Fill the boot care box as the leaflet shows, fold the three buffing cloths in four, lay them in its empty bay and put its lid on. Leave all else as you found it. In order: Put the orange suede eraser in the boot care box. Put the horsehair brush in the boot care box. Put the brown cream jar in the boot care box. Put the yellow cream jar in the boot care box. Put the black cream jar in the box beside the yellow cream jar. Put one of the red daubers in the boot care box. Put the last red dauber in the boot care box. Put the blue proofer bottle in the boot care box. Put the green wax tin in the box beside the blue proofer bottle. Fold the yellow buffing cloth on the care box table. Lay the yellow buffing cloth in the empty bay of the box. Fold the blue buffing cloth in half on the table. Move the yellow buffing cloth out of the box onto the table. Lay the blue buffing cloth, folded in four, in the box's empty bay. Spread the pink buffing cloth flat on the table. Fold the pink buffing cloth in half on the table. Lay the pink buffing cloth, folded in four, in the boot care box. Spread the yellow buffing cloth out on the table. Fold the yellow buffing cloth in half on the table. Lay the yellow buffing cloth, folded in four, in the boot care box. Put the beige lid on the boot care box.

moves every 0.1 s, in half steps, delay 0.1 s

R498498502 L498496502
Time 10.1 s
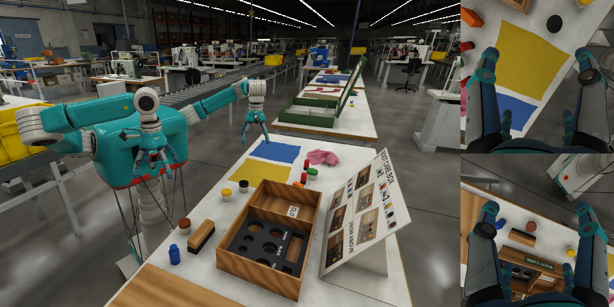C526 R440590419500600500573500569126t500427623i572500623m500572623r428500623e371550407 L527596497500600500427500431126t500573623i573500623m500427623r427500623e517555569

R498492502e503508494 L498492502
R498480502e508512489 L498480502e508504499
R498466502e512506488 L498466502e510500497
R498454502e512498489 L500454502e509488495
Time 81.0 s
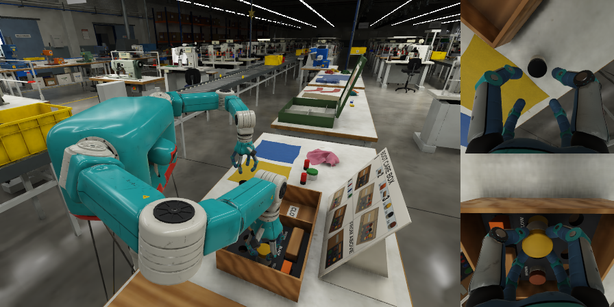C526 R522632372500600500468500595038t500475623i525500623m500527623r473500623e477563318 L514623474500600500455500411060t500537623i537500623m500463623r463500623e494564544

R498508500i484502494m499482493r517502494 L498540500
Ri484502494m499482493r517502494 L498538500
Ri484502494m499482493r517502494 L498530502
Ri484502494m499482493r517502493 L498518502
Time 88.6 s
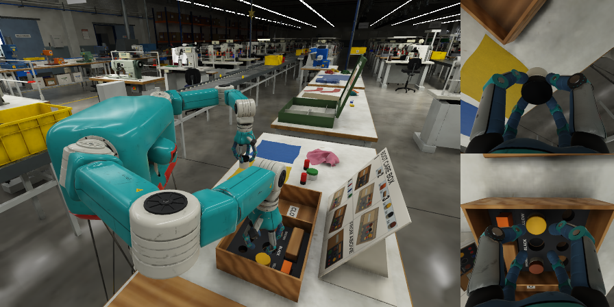C526 R520621372500600500469500595048t500470623i531500623m500531623r469500623e475558316 L514610474500600500455500411039t500526623i526500623m500473622r474500623e494559544

R444434510
R438444512
R440452510500502500500
R450462509
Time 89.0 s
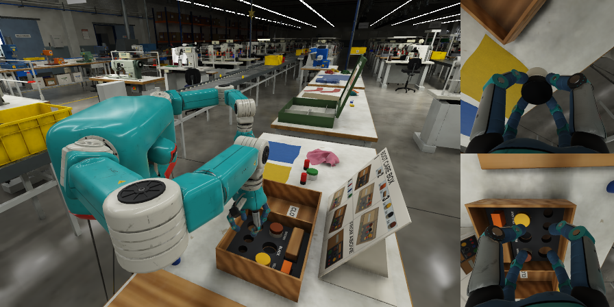C526 R507607374500600500469500595048t500470623i531500623m500531623r469500623e470550313 L514610474500600500455500411039t500526623i526500623m500473622r474500623e494559544

R461470507500500500500e487480494
R471478504e490480499
R479484503
R490490503
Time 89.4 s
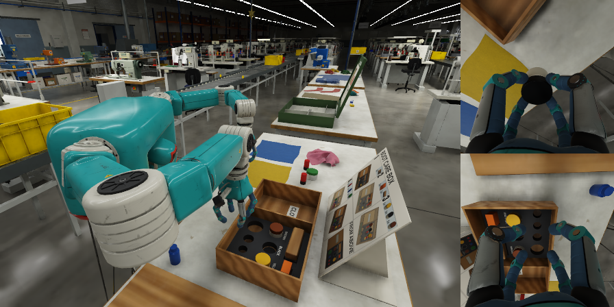C526 R501602376500600500469500595048t500470623i531500623m500531623r469500623e468546311 L514610474500600500455500411039t500526623i526500623m500473622r474500623e494559544

hold
hold
hold
B500500495
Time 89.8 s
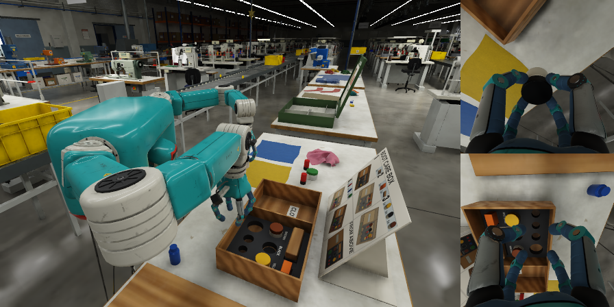C526 R501602376500600500469500595048t500470623i531500623m500531623r469500623e468546311 L514610474500600500455500411039t500526623i526500623m500473622r474500623e494559544

B500500486
B500500475
B500499465
R496498497 L498496498 B500498456
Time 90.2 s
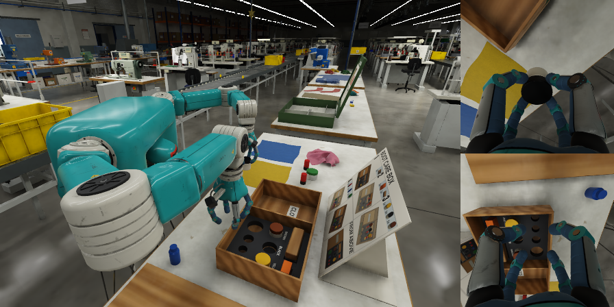C526 R496602371500600500475500597048t500470623i531500623m500531623r469500623e459546309 L516610469500600500449500414039t500526623i526500623m500473622r474500623e501559540

B500496448
B500495441
B500493435
B500491432
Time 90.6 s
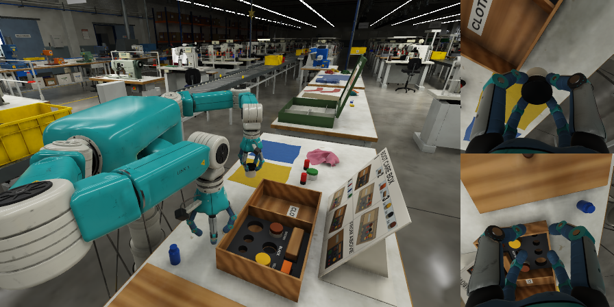C526 R483602359500600500493500600048t500470623i531500623m500531623r469500623e436546304 L520610451500600500435500424039t500526623i526500623m500473622r474500623e517559524

L500498498 B500489429
B500486427
R498498500 B499484425
L498496500 B499481427
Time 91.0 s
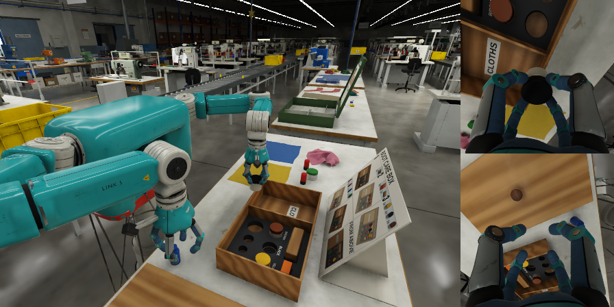C526 R467602347500600500513500599048t500470623i531500623m500531623r469500623e413546303 L521610430500600500421500439039t500526623i526500623m500474622r474500623e531559506

B499478427
B499475427
R500498498 L500498498 B499473431
B500470431
